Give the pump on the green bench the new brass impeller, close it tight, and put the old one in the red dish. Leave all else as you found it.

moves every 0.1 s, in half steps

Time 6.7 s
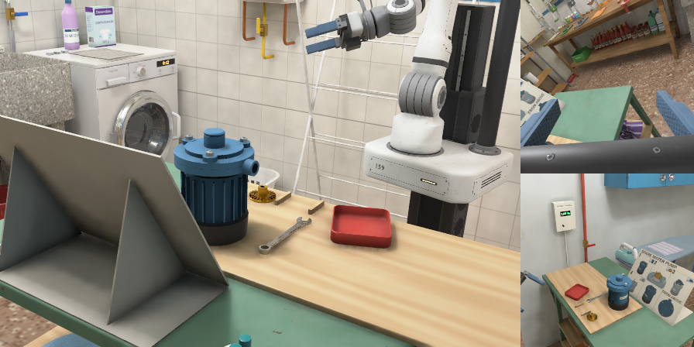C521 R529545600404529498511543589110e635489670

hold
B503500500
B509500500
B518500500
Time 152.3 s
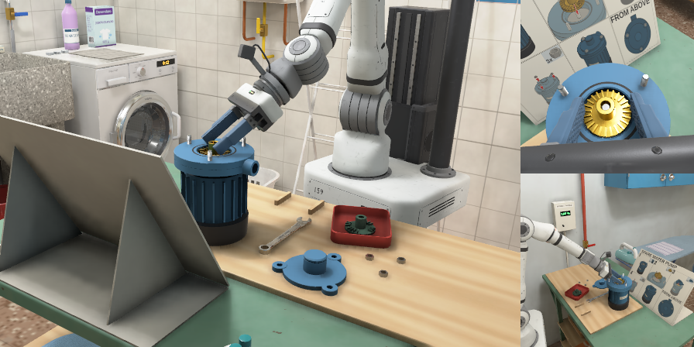C521 R479577491428561468459500591052e557488577

R501490498
R500468500
R506446494499498502500
R517432485499494502500
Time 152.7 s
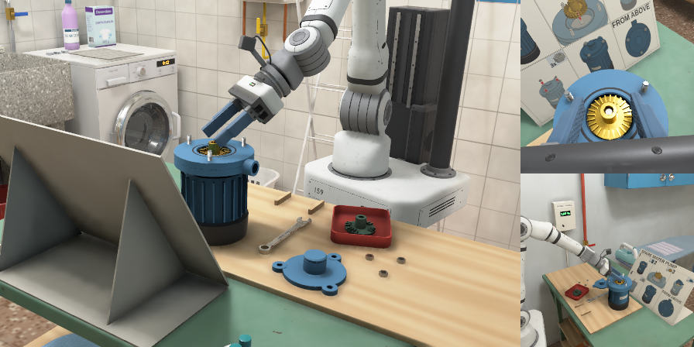C521 R479572490428561468459500591052e559487579

R538438465499490502500
R565458442499484502500
R582480427499478502500
R587492419500476500500
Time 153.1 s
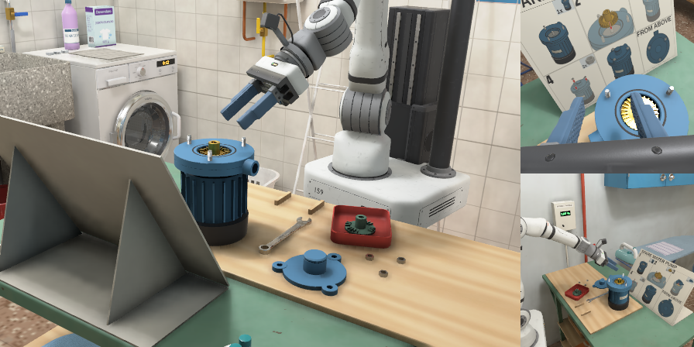C521 R491563480431560460450500586052e562486582

R586498420500476500500
R588504421499476502500
R587514423497476501500
R584530426497478501500
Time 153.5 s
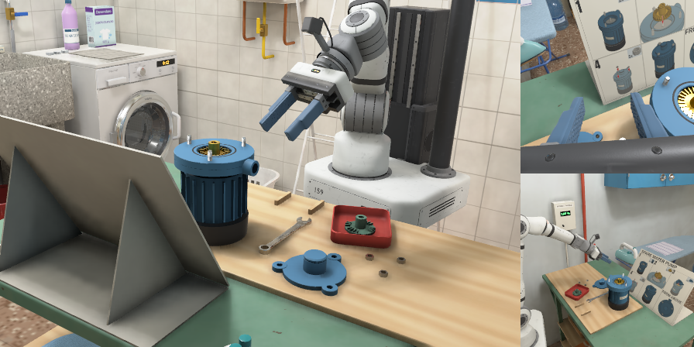C521 R509563465438559449436499577052e563487576

R574552431497482501500
R561574444499484502500
R541592463
R524604482500494500500
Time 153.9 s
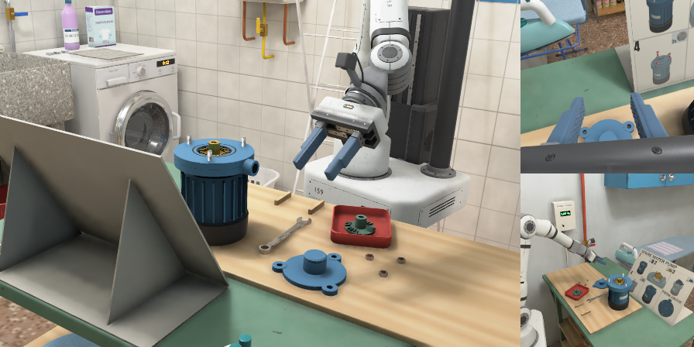C521 R521577453443558442429499570052e564491564

R510610492
R503608499497498501500
R500596500
R499574502
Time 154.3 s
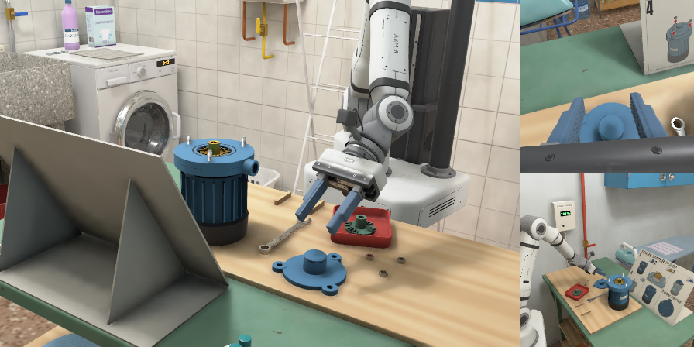C521 R523599452443557441428500569052e563497550

R500544500
hold
R502504501
hold
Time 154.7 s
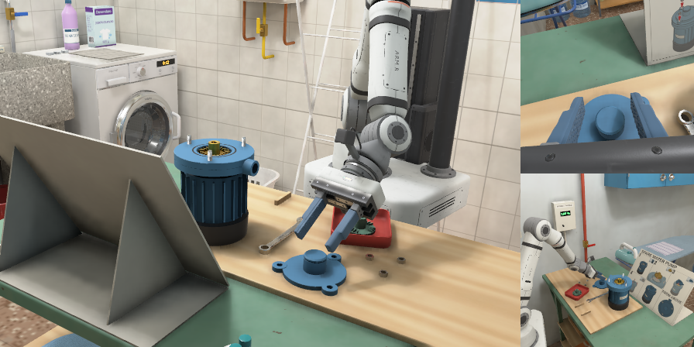C521 R523604452443557441428500569052e562499546

hold
R500516500499500502500
R499532502
R499542502
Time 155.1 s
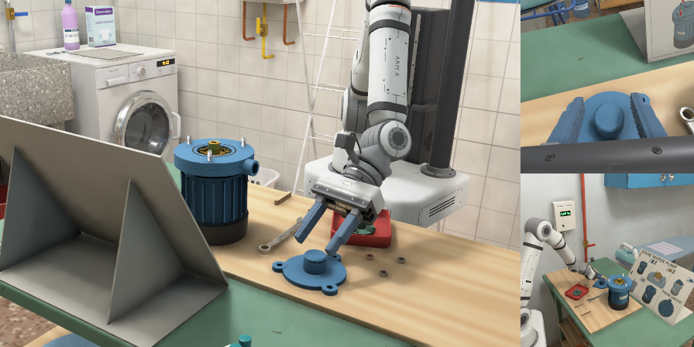C521 R523606453443557440428500569052e562501544

R497534501
R500530500
R500526500
R500518500
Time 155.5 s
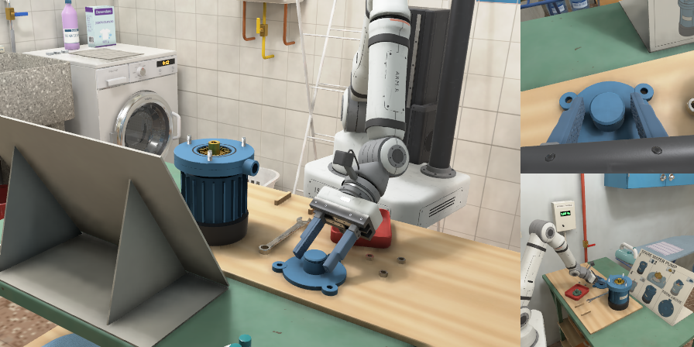C521 R523614453443557440428500569052e562504539

hold
hold
hold
R500498500500500500460
R500500500500500500460
